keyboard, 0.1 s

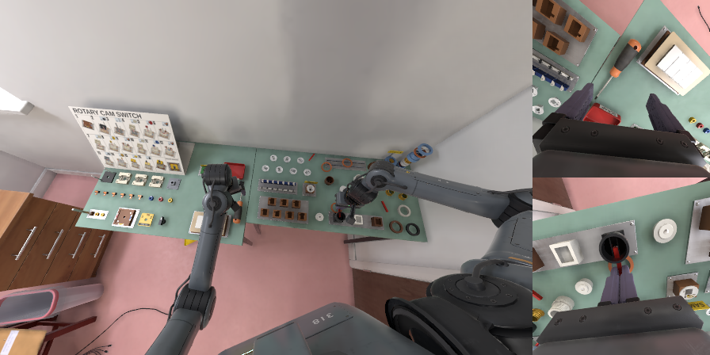R 326 773 188, 0 100 0, -99 0 11, 6. L -144 694 211, 0 100 0, -94 0 -33, 94. Base. Camera 820, 0 92 39, 100 0 0

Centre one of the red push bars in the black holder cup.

R> a1 s3 x6
